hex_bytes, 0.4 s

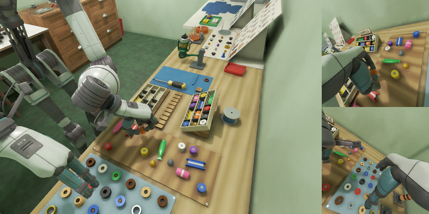R -246 410 161, 0 100 0, 89 0 -45, 119, tips 21 -14 152, 30 130 154, 6 130 155. L -87 525 365, 3 100 -3, -92 2 -39, 7, tips 24 -37 133, 27 -75 135, 9 -53 83. Base. Camera 582, -2 73 69, 100 3 0

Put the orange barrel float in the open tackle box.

80080080080080080000080080080080080080080080080045970F79969CB95BF4FFF80080080080280F8007FD7F37D6800800800
